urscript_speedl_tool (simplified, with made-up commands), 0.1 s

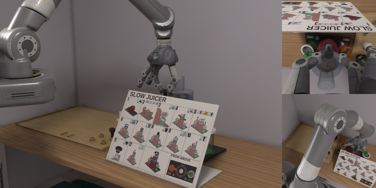R 94 319 1481, 3 100 5, -74 -1 68, 20, tips 0 -23 176, 30 115 164, 0 20 178, -30 115 164. Base. Camera 595, 0 22 97, 100 2 0

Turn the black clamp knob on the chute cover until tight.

speedl(in_tool([0.000, 0.000, 0.000, 0.04, -0.01, 0.27]), a=5)
rq_move(246)
set_thumb([0.000, 0.000, 0.000])
set_index([0.000, -0.031, 0.011])
set_middle([0.000, -0.009, -0.010])
set_ring([0.000, -0.026, 0.007])
set_base([0.000, 0.000, 0.00])
